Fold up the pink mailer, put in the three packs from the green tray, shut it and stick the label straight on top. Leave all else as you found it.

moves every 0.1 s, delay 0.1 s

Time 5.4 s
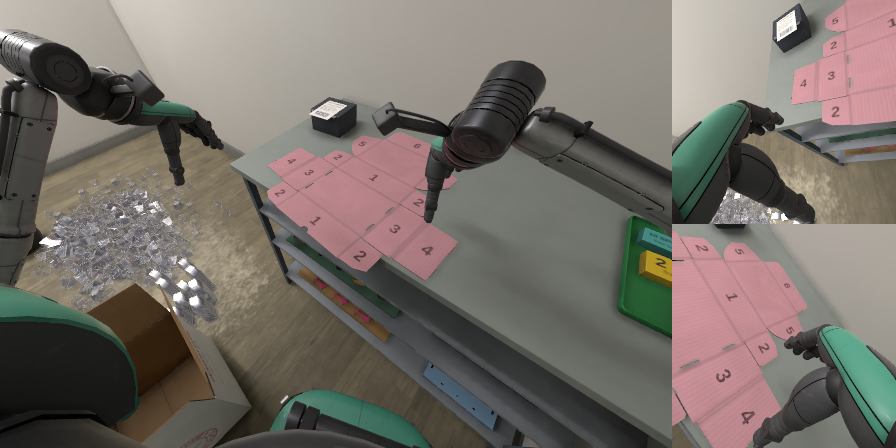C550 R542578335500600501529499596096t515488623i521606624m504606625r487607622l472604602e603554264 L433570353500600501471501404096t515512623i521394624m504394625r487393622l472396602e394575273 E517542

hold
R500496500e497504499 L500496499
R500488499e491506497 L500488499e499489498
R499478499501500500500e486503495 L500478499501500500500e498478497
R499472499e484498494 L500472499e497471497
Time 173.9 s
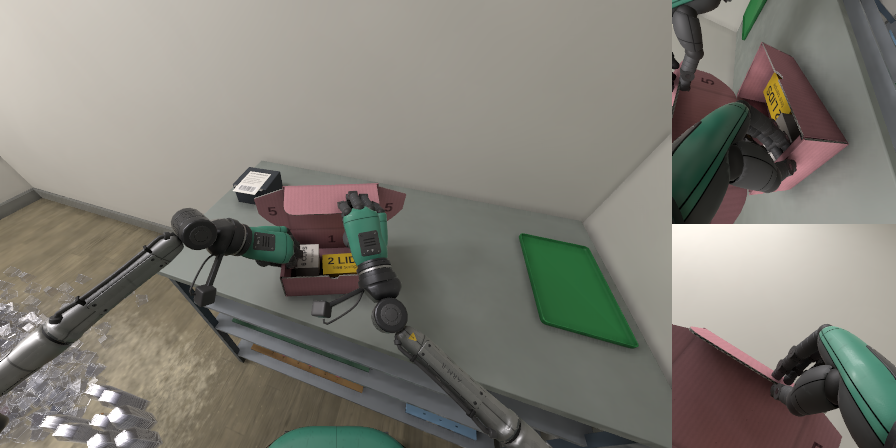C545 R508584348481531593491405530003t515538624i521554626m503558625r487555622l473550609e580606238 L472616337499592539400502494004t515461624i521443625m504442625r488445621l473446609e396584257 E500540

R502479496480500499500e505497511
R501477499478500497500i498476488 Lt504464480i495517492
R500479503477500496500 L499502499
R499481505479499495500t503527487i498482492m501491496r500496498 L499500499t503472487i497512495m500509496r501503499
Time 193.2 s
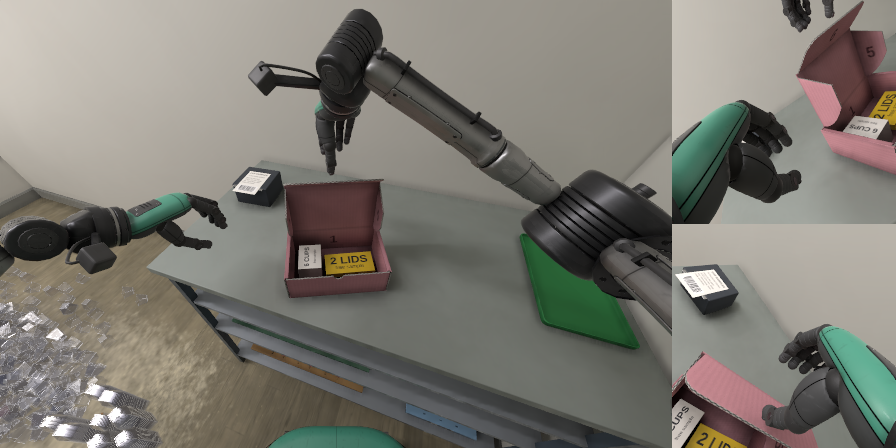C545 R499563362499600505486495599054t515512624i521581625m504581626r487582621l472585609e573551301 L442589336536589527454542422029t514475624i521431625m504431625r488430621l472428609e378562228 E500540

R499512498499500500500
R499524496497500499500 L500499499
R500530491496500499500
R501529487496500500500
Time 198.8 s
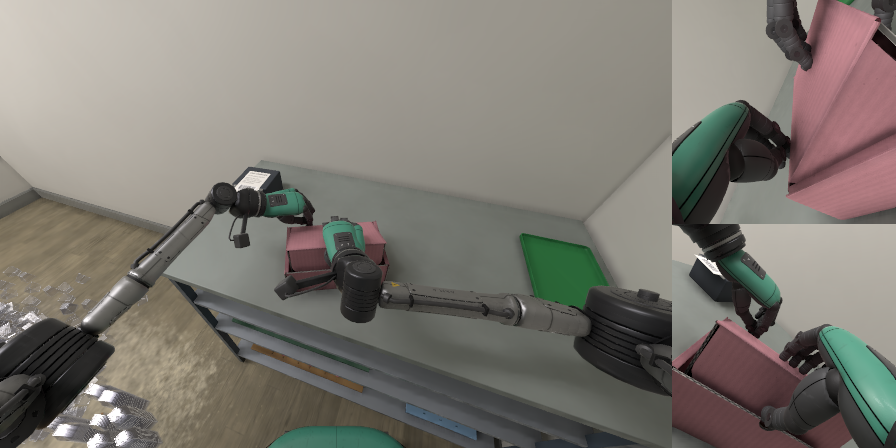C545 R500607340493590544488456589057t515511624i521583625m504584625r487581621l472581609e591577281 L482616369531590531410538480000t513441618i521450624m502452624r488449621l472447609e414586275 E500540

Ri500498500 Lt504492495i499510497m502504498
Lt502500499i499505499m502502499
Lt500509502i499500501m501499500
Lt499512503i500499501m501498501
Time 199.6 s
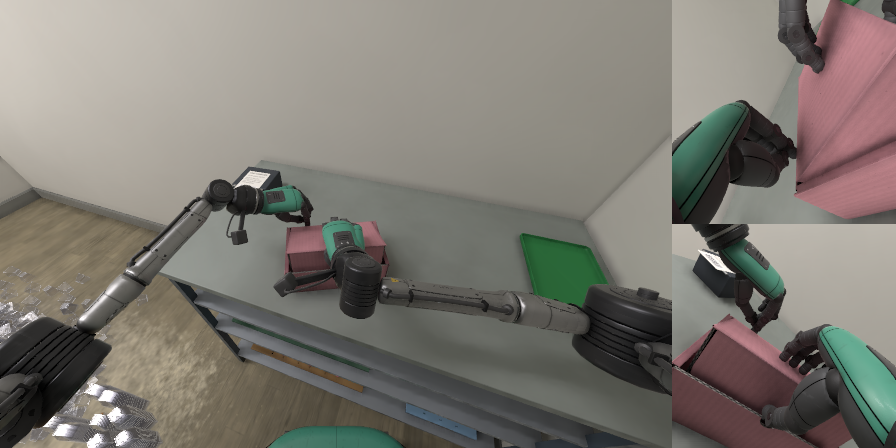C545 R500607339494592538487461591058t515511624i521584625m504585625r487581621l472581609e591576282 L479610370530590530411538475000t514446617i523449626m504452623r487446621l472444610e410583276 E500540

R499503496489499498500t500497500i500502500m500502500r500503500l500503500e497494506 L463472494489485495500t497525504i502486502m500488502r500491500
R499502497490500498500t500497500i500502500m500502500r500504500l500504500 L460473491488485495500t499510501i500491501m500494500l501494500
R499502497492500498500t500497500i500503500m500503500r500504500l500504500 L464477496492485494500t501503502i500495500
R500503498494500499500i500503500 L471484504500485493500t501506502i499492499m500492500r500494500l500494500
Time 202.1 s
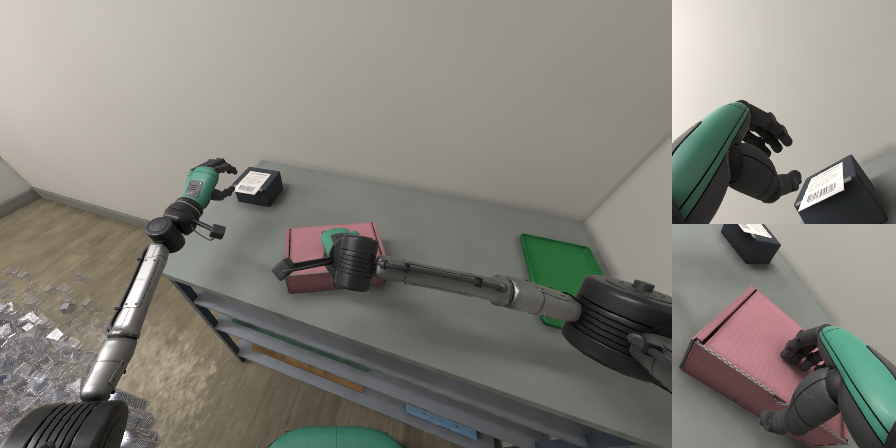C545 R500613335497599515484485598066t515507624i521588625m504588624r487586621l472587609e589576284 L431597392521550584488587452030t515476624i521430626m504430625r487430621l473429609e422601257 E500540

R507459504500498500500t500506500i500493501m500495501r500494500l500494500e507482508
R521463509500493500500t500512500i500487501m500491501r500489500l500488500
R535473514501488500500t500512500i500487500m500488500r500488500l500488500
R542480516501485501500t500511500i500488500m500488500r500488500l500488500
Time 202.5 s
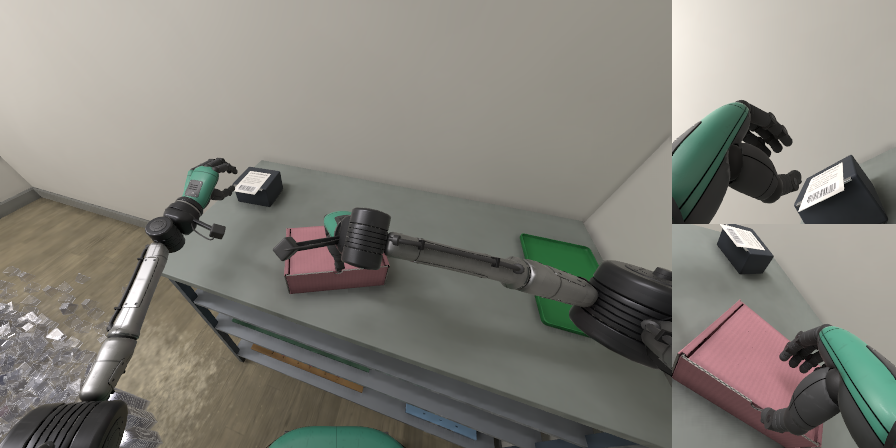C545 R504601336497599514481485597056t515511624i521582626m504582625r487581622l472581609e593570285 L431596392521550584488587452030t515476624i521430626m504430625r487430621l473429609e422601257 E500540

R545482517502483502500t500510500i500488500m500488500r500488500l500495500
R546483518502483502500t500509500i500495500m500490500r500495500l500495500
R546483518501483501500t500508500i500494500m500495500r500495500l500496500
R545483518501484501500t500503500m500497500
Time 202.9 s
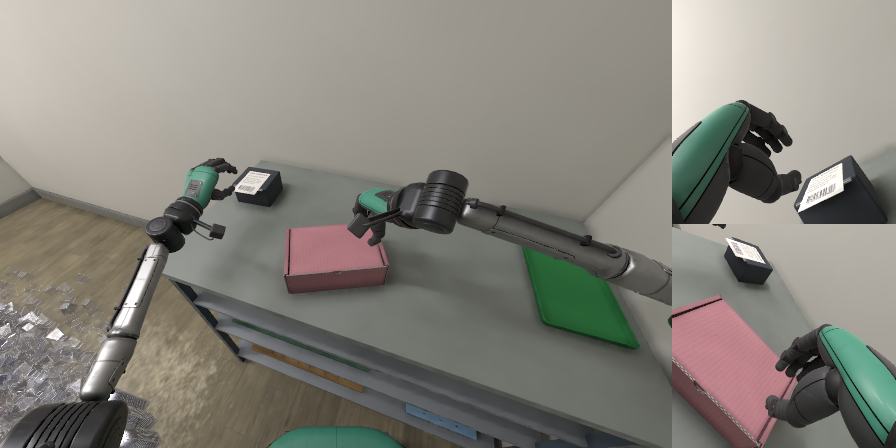C545 R521593343492598516460483590028t515524624i521567626m504567625r487567622l472570609e610561275 L431596392521550584488587452030t515476624i521430626m504430625r487430621l473429609e422601257 E500540

R545483518502484501500t500499500i500499500m500499500
R546483518502483501500t500506499i500496499m500497500
R536486514501486501500t500502500i500499500m500499500
R519492508501493501500t500505499i500496499
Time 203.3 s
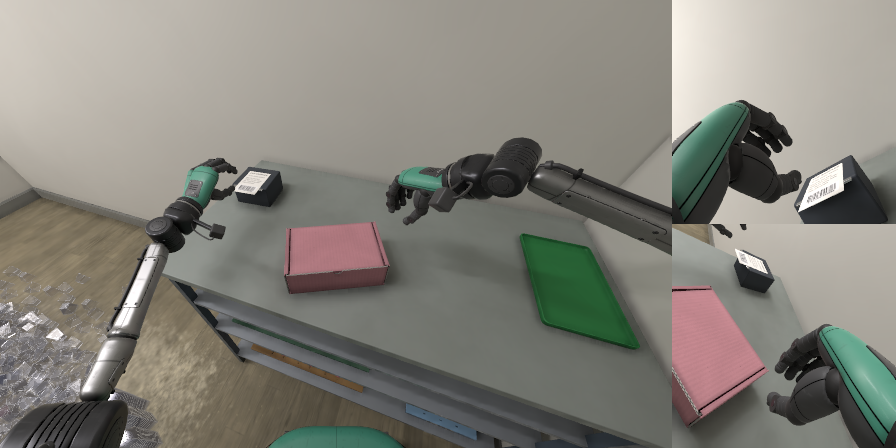C545 R541585351487598516438480576019t515529624i521564625m504564625r487565622l472567609e621552264 L431596392521550584488587452030t515476624i521430626m504430625r487430621l473429609e422601257 E500540

Rt500499500i500501500m500501500
hold
hold
hold
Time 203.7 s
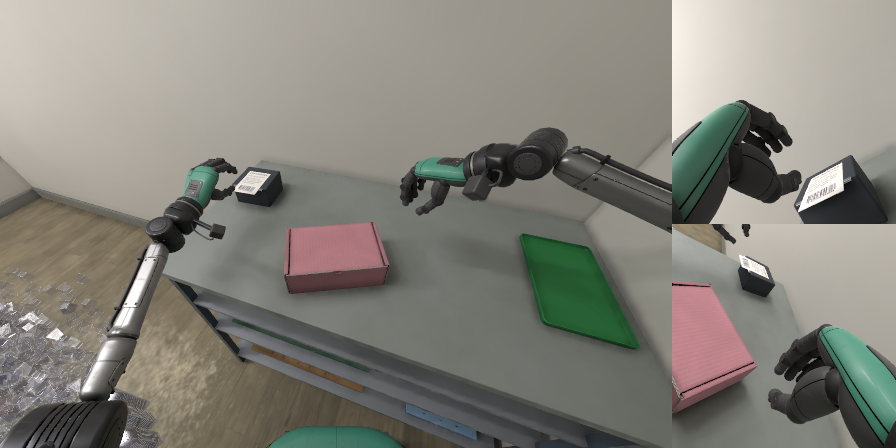C545 R544584352486598516436479574019t515530624i521564625m504564625r487565622l472567609e621552263 L431596392521550584488587452030t515476624i521430626m504430625r487430621l473429609e422601257 E500540

hold
R500500499
R501500499
R501500499
hold
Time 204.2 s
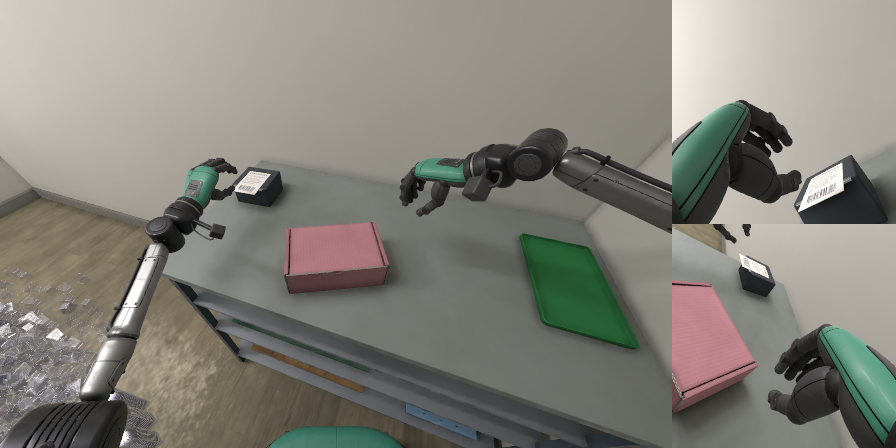C545 R544585352486598516436479574019t515530624i521564625m504564625r487565622l472567609e621551263 L431596392521550584488587452030t515476624i521430626m504430625r487430621l473429609e422601257 E500540

hold
L497522507
L495542513t500497500i500503500m500503500r500503500l500503500
L498547517m500501500
L500534519500501500500t501492498i500505499m500502499l500502500
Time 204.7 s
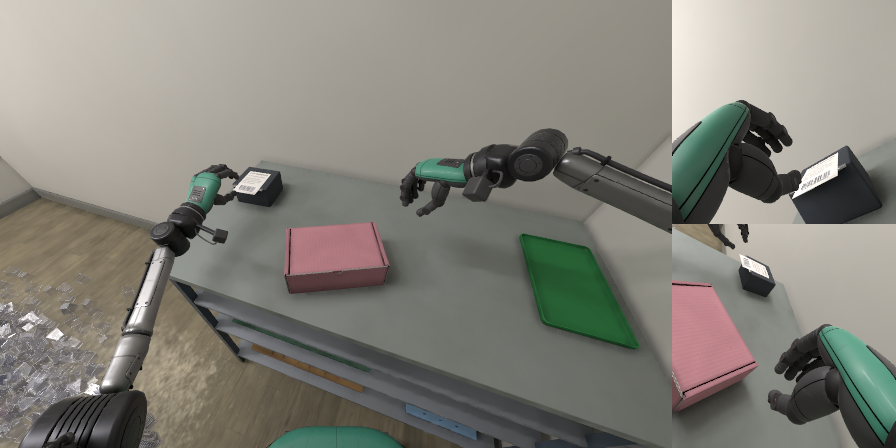C545 R544585352486598516436479574019t515530624i521564625m504564625r487565622l472567609e621551263 L429607395521550584488587452028t515474624i521432626m504432625r487432621l473430609e432601264 E500540

L503520521t500499500i500502500m500501500
L504510520
L503503513i500499500
Lm500501500
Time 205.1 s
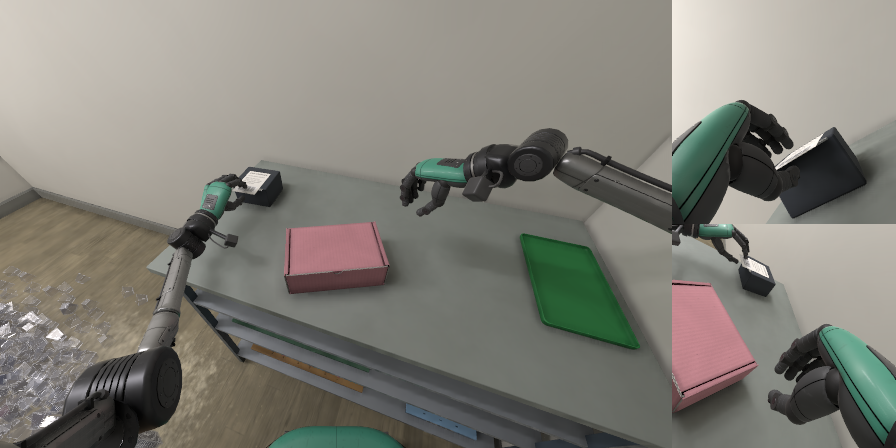C545 R544585352487598516436479574019t515530624i521564625m504564625r487565622l472567609e621551263 L430614402522550584488587452023t515471624i521434625m504433625r487433621l473431609e435597272 E500540

hold
Lt500497500i500503500m500502500r500502500l500503500
Lt500495500i500504500m500505500r500505500l500505500
Li500504500l500505500
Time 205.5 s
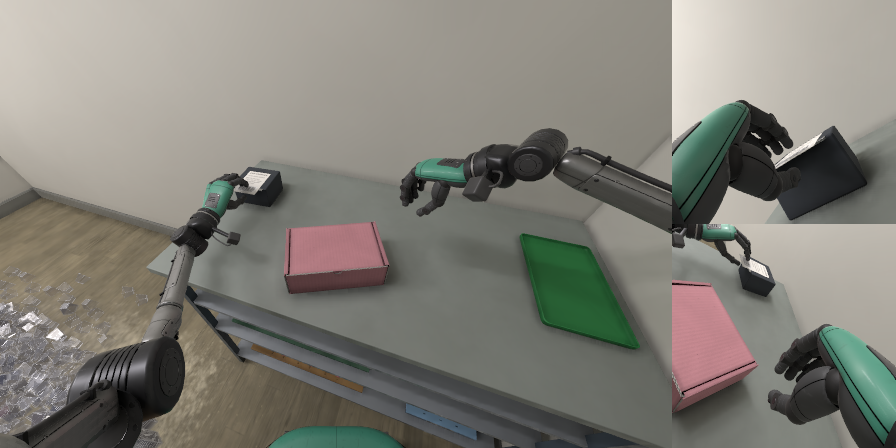C545 R544585352486598516436479574019t515530624i521564625m504564625r487565622l472567609e621551263 L431615404522550584488587452023t515472624i521434625m504434625r487434621l472431609e436596274 E500540

Lt500495500i500505500m500505500r500505500l500505500
Lt500496500i500504500m500505500r500505500l500505500
Lt500496500i500504500m500505500r500505500l500505500
Lt500496500i500505500m500505500r500505500l500506500
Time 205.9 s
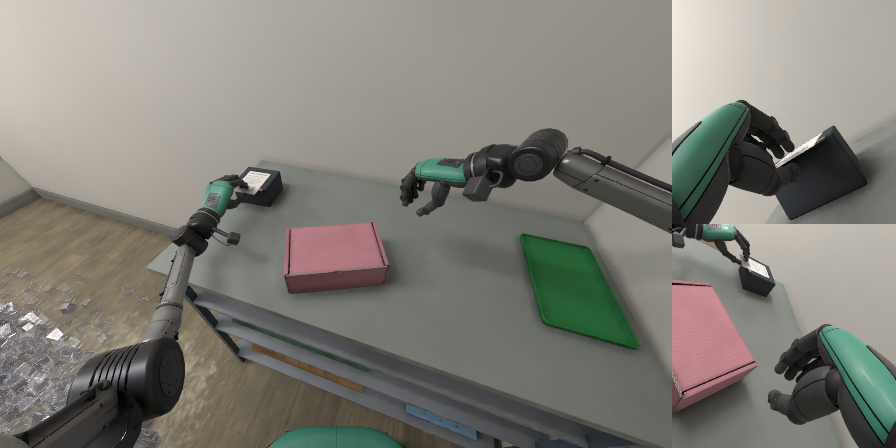C545 R544585352486598516436479574019t515530624i521564625m504564625r487565622l472567609e621551263 L431615404522550584487587451010t515465624i521441625m504441625r487441622l472439609e436596274 E500540

Lt500496500i500505500m500505500r500505500l500506500
Lt500495500i500505500m500505500r500505500l500506500
Lt500495500i500505500m500505500r500505500
Lt500494500i500502500m500500499
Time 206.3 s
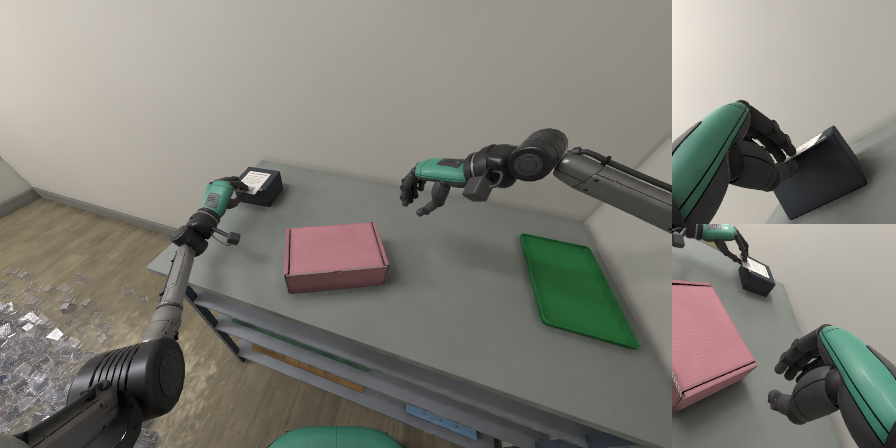C545 R544585352486598516436479574019t515530624i521564625m504564625r487565622l472567609e621551263 L431615404522550584487587451002t515462625i521445626m504445626r487446622l472445609e436596274 E500540

Lt500494498i500503499m500502499r500504500l500503500
Lt501488495i499505497m500503498
Lt502485493i499508496m500505498r501503499
Li499507497m500504498r501503499
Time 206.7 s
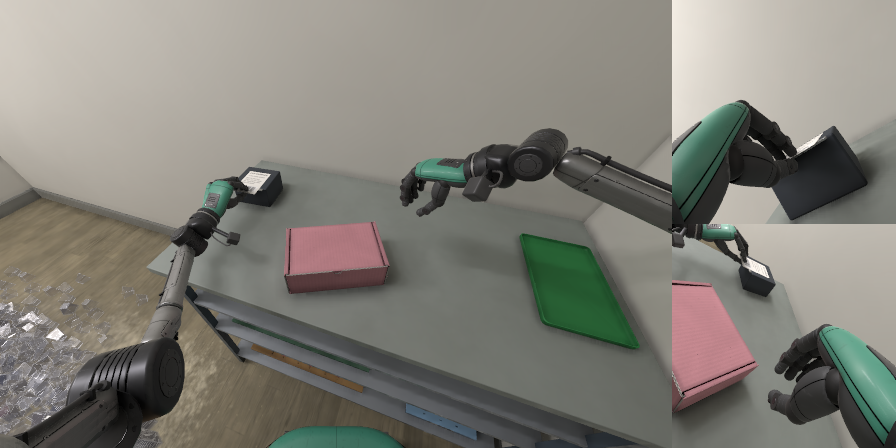C545 R544585352486598516436479574019t515530624i521564625m504564625r487565622l472567609e621551263 L431615404522550584487587452000t515461625i521447625m504446625r487449622l472449610e436596274 E500540

Lt502485494m500505498r501504498l501501500
Lt501486495i500507498r500503498
hold
hold
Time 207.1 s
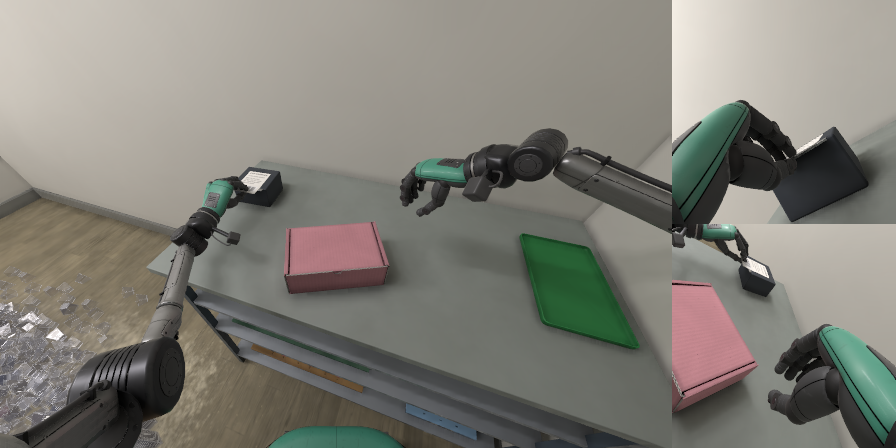C545 R544585352486598516436479574019t515530624i521564625m504564625r487565622l472567609e621551263 L431614404521550584487587452000t515460624i521447625m504447625r487449622l473450610e436596274 E500540

L500492499
L499482498
L498474496e487505487
L497469493e482505486
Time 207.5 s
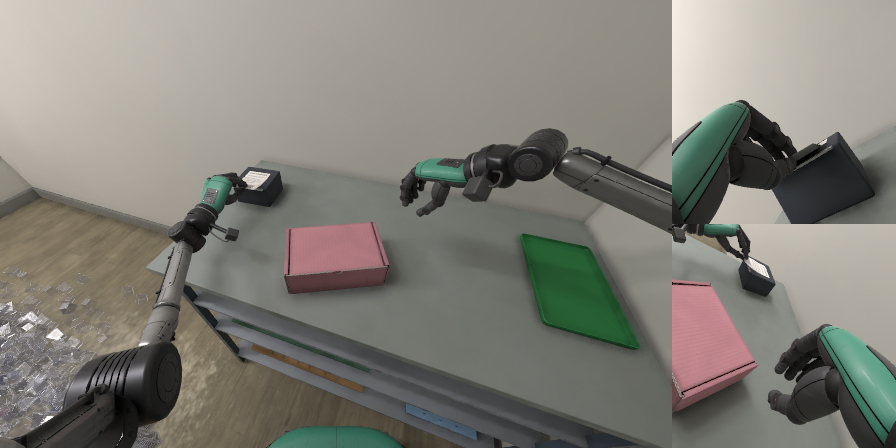C545 R544585352486598516436479574019t515530624i521564625m504564625r487565622l472567609e621551263 L430609403522550584487586451000t515458624i522448625m504447625r487451620l473450609e433597271 E500540

L497465492e478503486
L498463492e475500487
L497462492t501489496i499508497r500499501e470496488
L498462491e467492489
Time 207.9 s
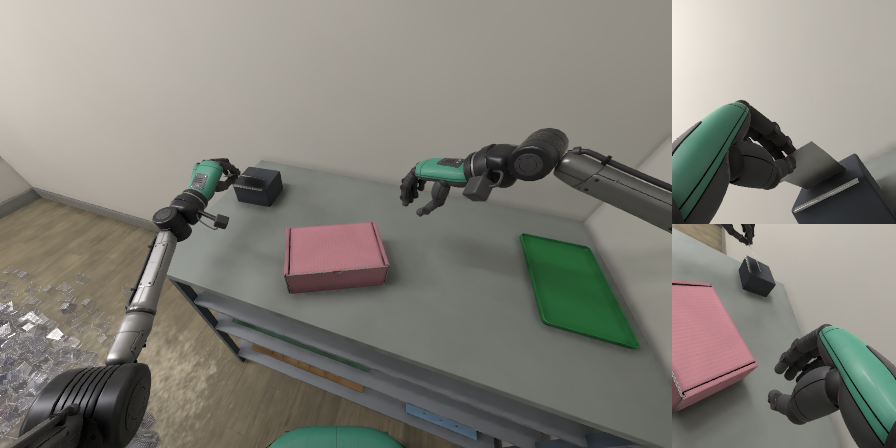C545 R544584352486598516436479574019t515530624i521564625m504564625r487565622l472567609e621551263 L430596400522550584487586451000t515458624i522447625m504447625r487452620l473450609e426598267 E500540

L504468488500503500500e469491490
L512476484500507499500e477493490
L523488480500513499500e490500490
L531496476500518500500e499505491
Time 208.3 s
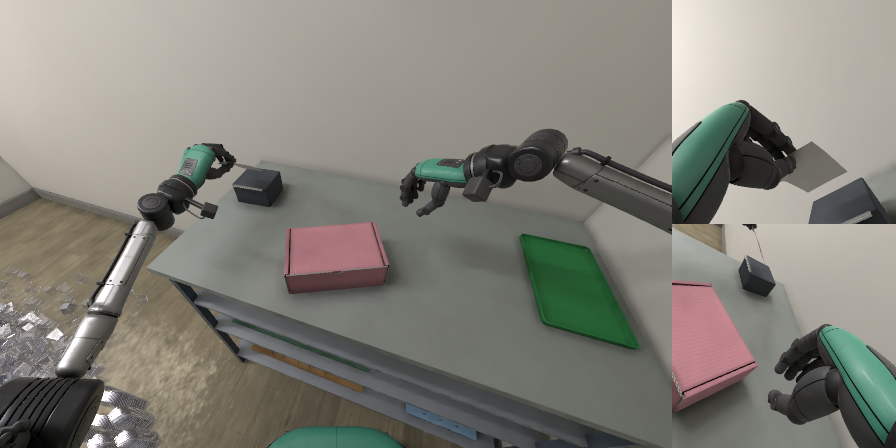C545 R544585352486598516436479574019t515530624i521564625m504564625r487565622l472567609e621552263 L433585395527550582485586452000t515458624i522448625m504447625r487451621l473450609e414595263 E500540

L536502473501521500500e504507492
L536502473501521499500
L537502473500522499500
L537502473500522500500
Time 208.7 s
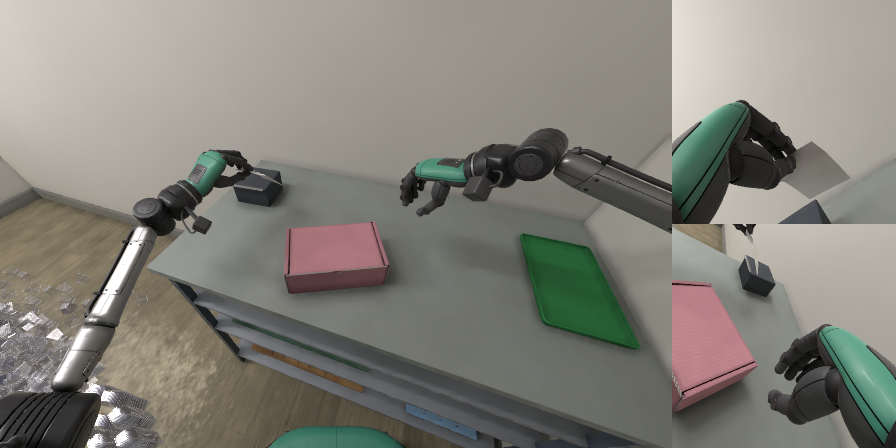C545 R544585352486598516436479574019t515530624i521564625m504564625r487565622l472567609e621551263 L450585383551550570471587460000t515458624i522448625m504447625r487451621l473450609e415597259 E500540

L537502473500521500500
L537503474500521500500
L537502474500521499500
L537502474500521499500
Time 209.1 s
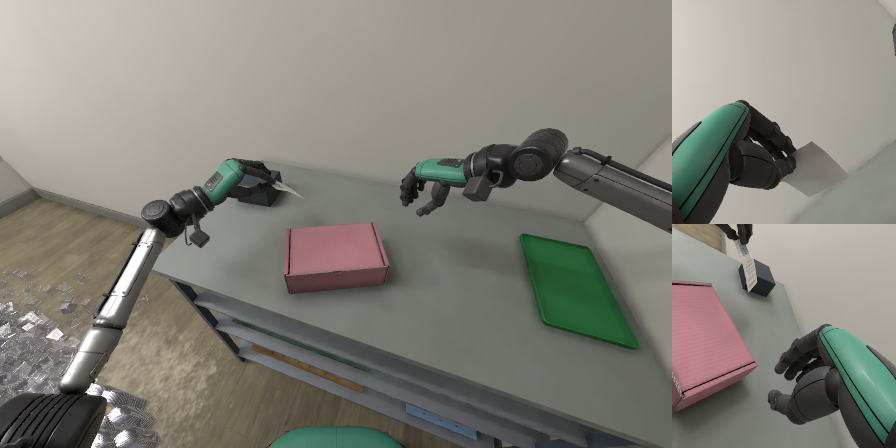C545 R544585352486598516436479574019t515530624i521564625m504564625r487565622l472567609e621551263 L463586373567550555461586468000t515458624i522448625m504447625r487451621l473450609e416597259 E500540

L538502474500522500500
R500499500500499500500t500501500i500498500m500497500r500497500l500497500 L537502475500521500500e504497511
R500499502499496500500t500504500i500496500m500495500r500495500l500495500 L536501476500520500500
R499498504499492499500m500495500r500495500l500495500 L533503477500518500500
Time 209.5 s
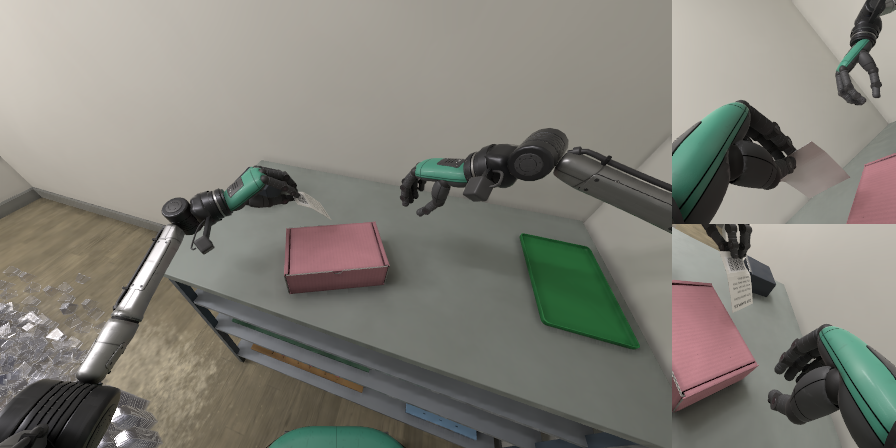C545 R544584352486598515435480573016t515531624i521563625m504562625r487563622l472564609e621551263 L481588360581550531453587482000t515458624i522448625m504447625r487451621l473450609e418597263 E500540

R499496508498486498500i500496500m500495500r500495500l500495500e493499513 L530502480500517500500
R498495510498482497500t500503500i500496500m500495500r500495500l500495500 L528502481500516500500
R499495511498480497500t500503500i500496500m500495500r500495500l500495500 L527501483500515500500t501490496i498509496r500501500
R498496510498481497500t500503500i500495500m500495500r500495500l501494500 L525501483500514500500
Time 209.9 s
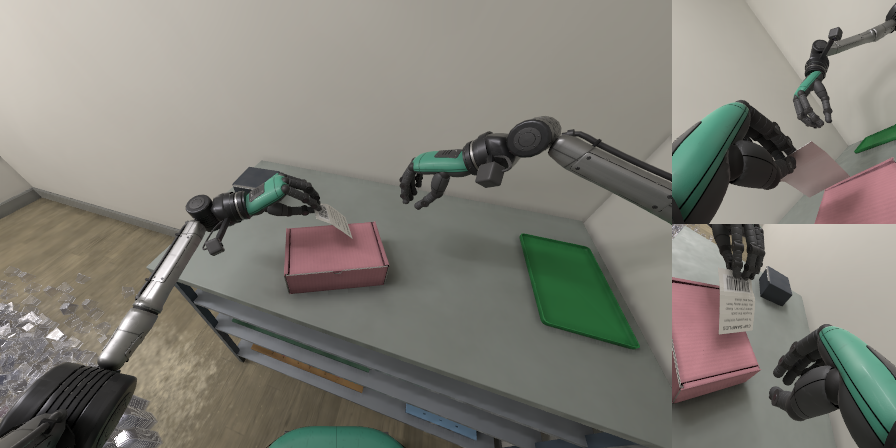C545 R543583355487599509419484557007t515535624i521558625m504556625r487556622l472558609e617552270 L493589352586550513450587493000t515458624i521448625m504447625r487451621l473450609e423596267 E500540

R499497506498487498500t500503500i500495500m500495500r500495500l501495500 L516500489
Rt500503500i500495500m500496500r500496500 L506500495500503500500
R500499500500499500500t500503501i500495500
Rt500504501
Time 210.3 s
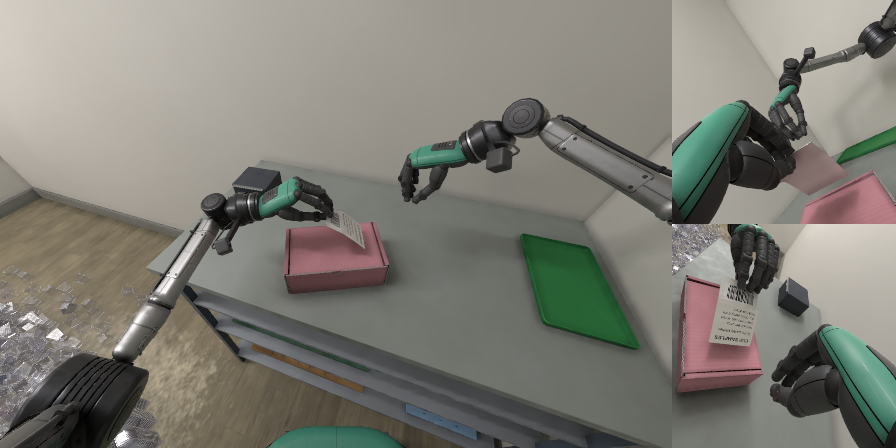C545 R543582356488599506413486547000t515538624i521553626m504551626r487552622l473553609e614552274 L497589348586550506450587497000t515459623i520448625m504447625r487452621l473450609e424596268 E500540

Rt500504500
Rt500505498i500497499m500499499
Rt501514494i500492497m500496498
R501500500t502519492i499489495m500495497 L501499500
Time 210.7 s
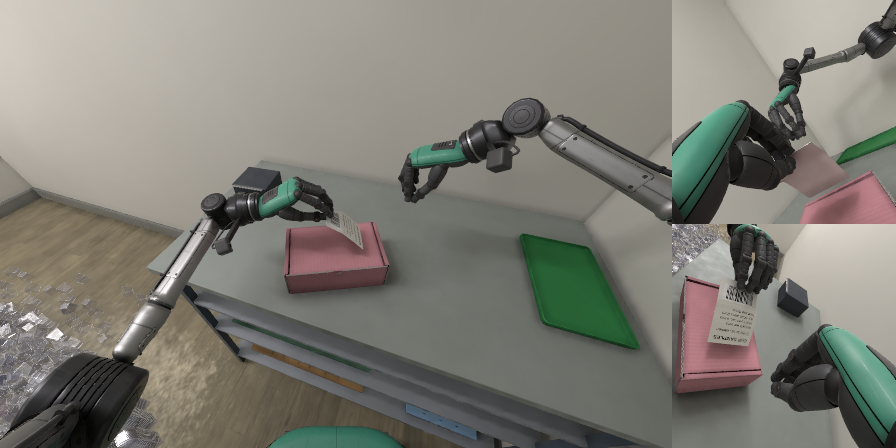C545 R543582357488599506413486547000t515541624i521551626m504550625r487551622l473553609e614552274 L497589348586550506450587497000t515459623i520448625m504447625r487452621l473450609e424596268 E500540

R501500500t501512496i499493497m500498499 L501499500
Rt501502500i499497499m500501501
Ri500497499
Rt501501499i500497499
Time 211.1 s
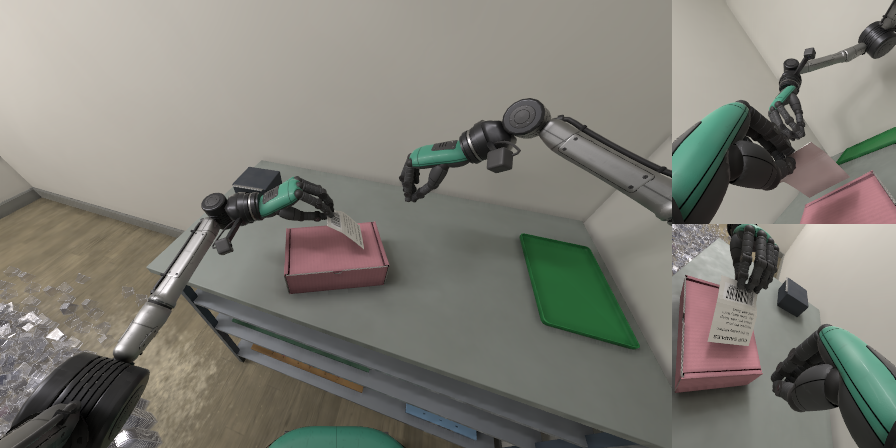C545 R543582357488599507413486547000t515542624i521552626m504550625r487551622l473553609e614553274 L497589349586550506450587497000t515459623i520448625m504447625r487452621l473450609e425596269 E500540

Rt500502499
Rm500499499
R496503498500499500500 L500506500500499500500
R490510496500495500500 L500516501500497500500
R482518493500491500500 L500522501499497500500
R477524491500488500500 L499520501
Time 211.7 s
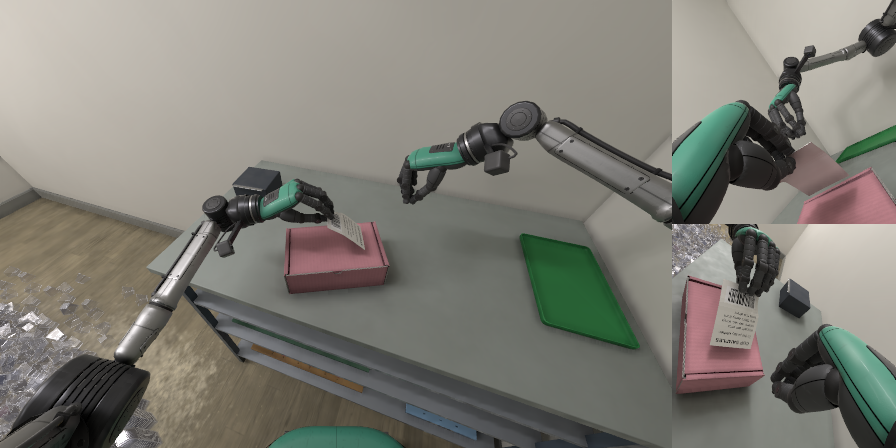C545 R541585356487599506411486544000t515541624i521551626m504549625r487551622l473553609e613554275 L497593349586550508450587496000t515459623i520448625m504447625r487452621l473450609e425597267 E500540

R478522491500489500500 L497516500500499501500
R487514494500493500500 L492516499500500503500
R495505498500497500500 L489517498500500505500
R499501499 L488518498500500505500e490497499
